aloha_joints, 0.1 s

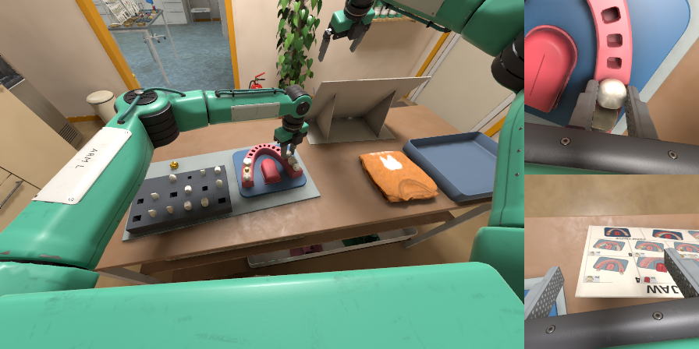R joints 116 31 -108 59 -82 76 11, 821 -308 341, 42 -4 -91, 23 -96 15, 110. L joints 91 -2 -97 71 93 -83 102, 602 -132 80, 1 0 -100, 49 -87 0, 29. Torso joints 526. Base. Camera 131 -6 550, 62 -4 -78, -6 -100 0
[1.595, -0.039, -1.700, 1.240, 1.626, -1.451, 1.785, 0.27, 2.024, 0.542, -1.886, 1.026, -1.437, 1.333, 0.198, 1.00, 0.526, 0.000, 0.000, 0.000]

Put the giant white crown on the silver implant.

[1.592, -0.044, -1.701, 1.240, 1.624, -1.450, 1.790, 0.18, 2.024, 0.543, -1.886, 1.026, -1.437, 1.332, 0.197, 1.00, 0.526, 0.000, 0.000, 0.000]
